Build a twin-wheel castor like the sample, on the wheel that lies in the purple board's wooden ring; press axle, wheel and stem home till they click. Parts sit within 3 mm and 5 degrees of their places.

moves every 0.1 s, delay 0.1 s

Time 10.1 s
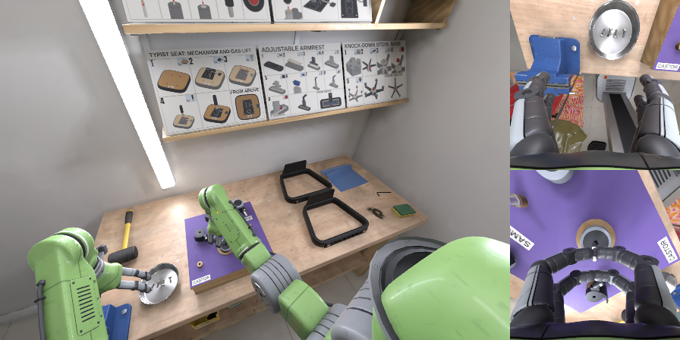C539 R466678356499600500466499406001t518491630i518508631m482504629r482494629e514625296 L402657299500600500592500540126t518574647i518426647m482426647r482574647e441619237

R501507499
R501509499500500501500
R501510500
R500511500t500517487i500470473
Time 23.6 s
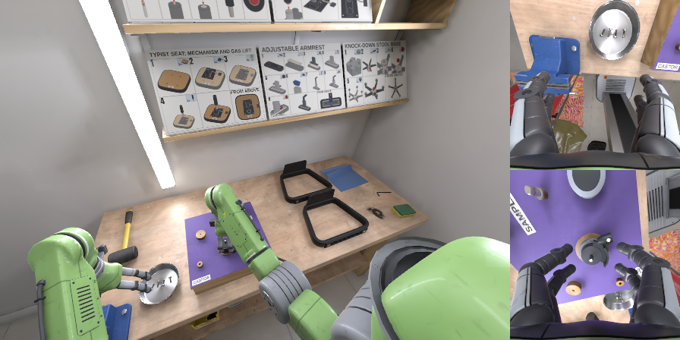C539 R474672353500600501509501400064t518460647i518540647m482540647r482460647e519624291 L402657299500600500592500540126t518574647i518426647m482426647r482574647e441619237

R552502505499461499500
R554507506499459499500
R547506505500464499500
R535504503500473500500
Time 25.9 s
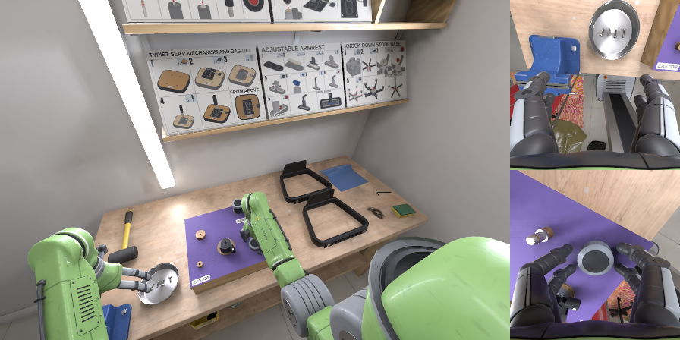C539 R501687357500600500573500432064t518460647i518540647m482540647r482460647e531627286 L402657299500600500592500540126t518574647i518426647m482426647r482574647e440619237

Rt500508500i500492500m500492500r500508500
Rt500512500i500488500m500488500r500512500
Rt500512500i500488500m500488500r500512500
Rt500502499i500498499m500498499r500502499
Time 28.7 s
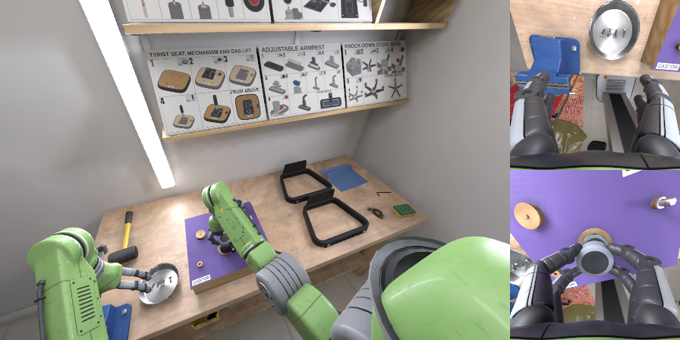C539 R470675355500600500600500508034t519475645i518525645m482526645r482474645e517617293 L402657299500600500592500540126t518574647i518426647m482426647r482574647e441619237

R501509499
R500508499
R501505499
hold
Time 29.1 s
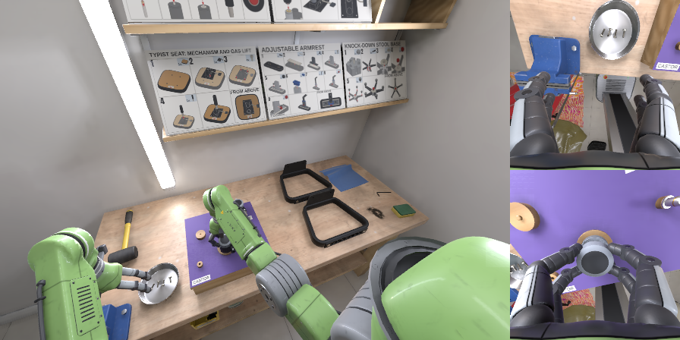C539 R470678355500600500600500508034t519475645i518525645m482526645r482474645e517619293 L402657299500600500592500540126t518574647i518426647m482426647r482574647e441619237

hold
R501500499
Ri501456477m501456477r501543478
R501504499
R501508499i501456476m501456477r501543478
R501512499i501456476m501456477r501543478
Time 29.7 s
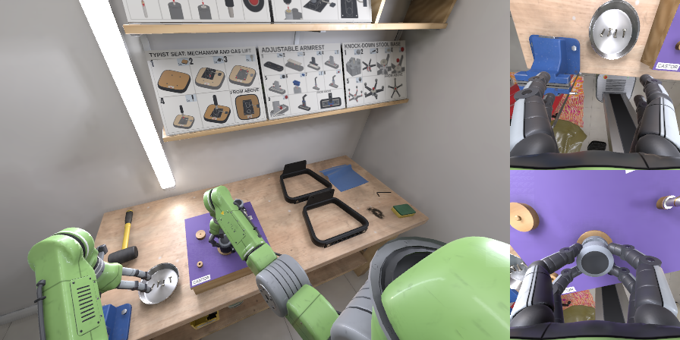C539 R470679355499600500600501508034t519475645i518525645m482526645r482474645e517619293 L402657299500600500592500540126t518574647i518426647m482426647r482574647e441619237

R501514499i501456476m501456477r501543478
R501512499i500457477
R502508499
R502502500
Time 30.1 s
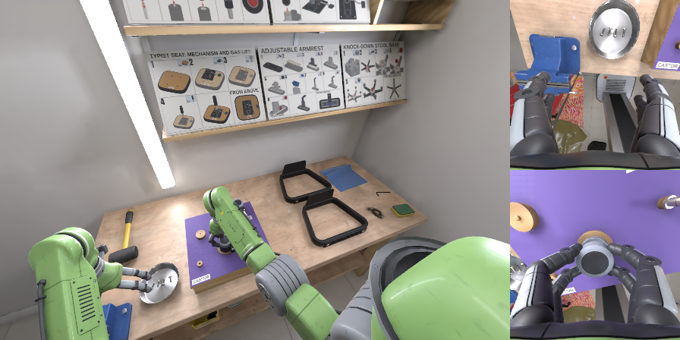C539 R469679356499600501600501508034t519476645i518525645m482526645r482474645e516620295 L401657300500600500592500540126t518574647i518426647m482426647r482574647e440619239

R501496499
R501495499
hold
hold
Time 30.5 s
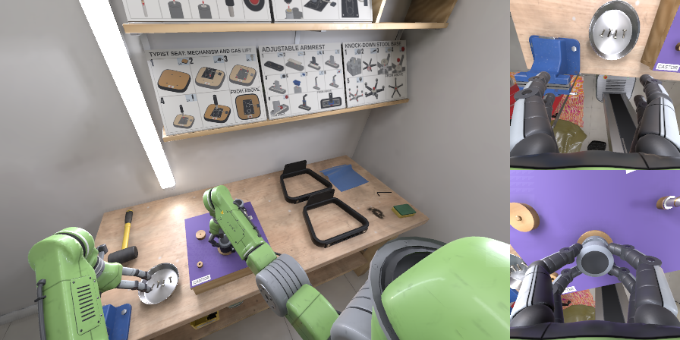C539 R470678354500600500600500508034t519475645i518525645m482526645r482474645e517619293 L402657299500600500592500540126t518574647i518426647m482426647r482574647e441619237

hold
hold
hold
R501502500
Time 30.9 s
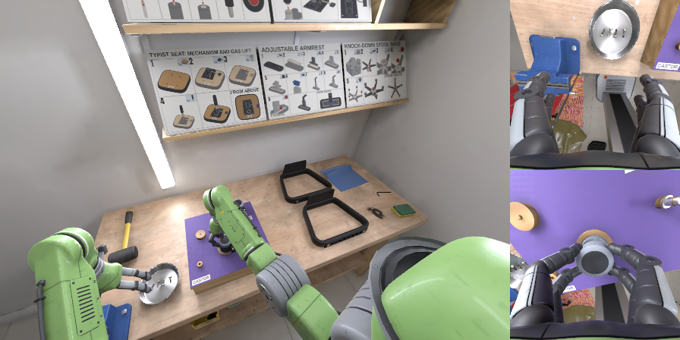C539 R470678355500600500600500508034t519475645i518525645m482526645r482474645e517619293 L402657299500600500592500540126t518574647i518426647m482426647r482574647e441619237

R501504500
hold
hold
hold
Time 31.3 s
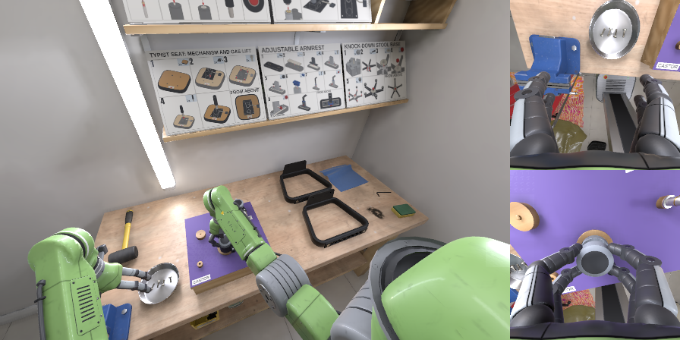C539 R470678355500600500600500508034t519475645i518525645m482526645r482474645e517619294 L402657300500600500592500540126t518574647i518426647m482426647r482574647e441619238

hold
Rt499523491i500466485m500465485r500534485
Rt500508498i500487497m500487497r500513497
Rt500499500i500500501m500500501r500500501
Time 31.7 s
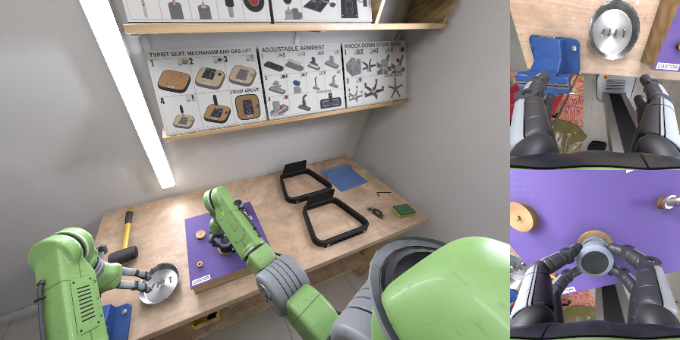C539 R470679355500600500600500508035t519475645i518526645m482526645r482474645e517619293 L402657299500600500592500540126t518574647i518426647m482426647r482574647e441619238

R501501499t500499500i500501500m500501500r500499500
Rt500499500i500501500m500501500r500499500
Rt500499499i500502499m500502499r500499499
Rt500495500i500506500m500506500r500495500
Rt499491500i500509500m500510500r500492500
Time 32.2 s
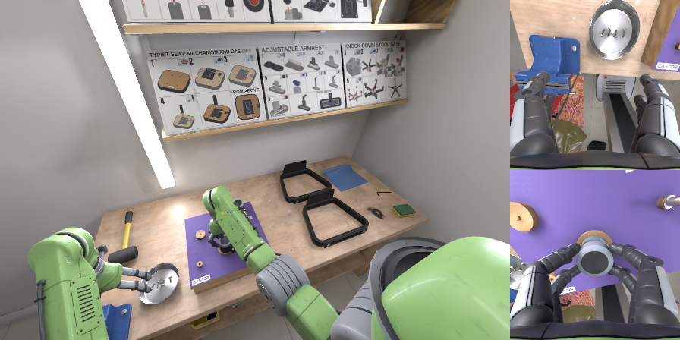C539 R470679355500600500600500508041t519472645i518529646m482528645r482470646e517619293 L402657299500600500592500540126t518574647i518426647m482426647r482574647e441619238

Rt499492501i500508501m500511502r500492501
Ri500504501m500511502r500496501
R501499499m500508502
R501491500
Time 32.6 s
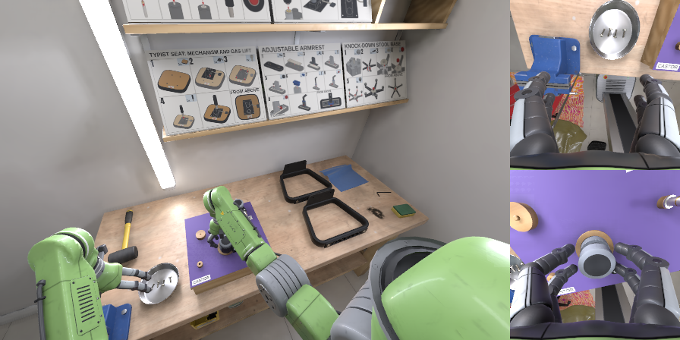C539 R470679355500600500600500508058t518463646i518537647m482539647r482463647e517619293 L402657299500600500592500540126t518574647i518426647m482426647r482574647e441619237

R502481501502500500500m500498500
R509473505511501500500m500496500
R517472509521503499500
R526482515531505499500
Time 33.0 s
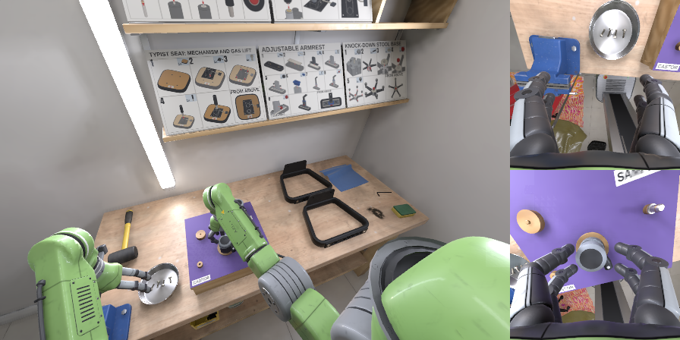C539 R472671356500600510600500507058t518463646i518537647m482539647r482463647e518618291 L402657299500600500592500540126t518574647i518426647m482426647r482574647e441619237

R530495519537506499500
R533503521540506499500
R532503522542505499500
R531504522541505499500m500499499
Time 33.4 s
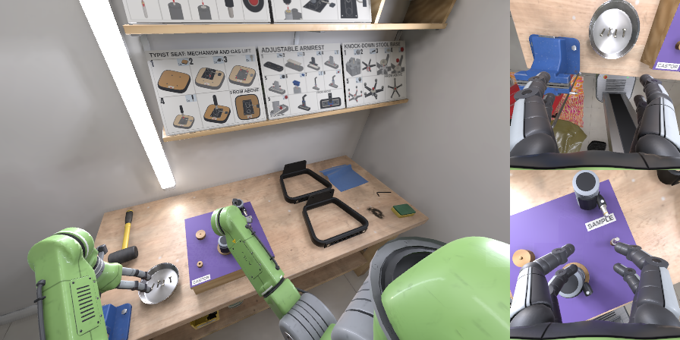C539 R484668366504582557600497498058t518463646i518537647m482538647r482463647e529628275 L401657300500600500592500540126t518574647i518426647m482426647r482574647e440619238

R529504521540505500500
R523504516532504500500
R515503510522502500500
R508501504512501500500
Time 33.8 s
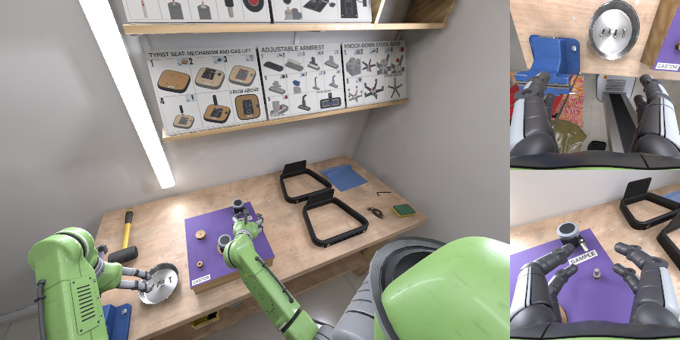C539 R494669375508550586600499491058t518463646i518537647m482537646r482463647e540638262 L401657300500600500592500540126t518574647i518426647m482426647r482574647e440619238

hold
hold
hold
R499505500t500505500i500494500m500495500r500506500
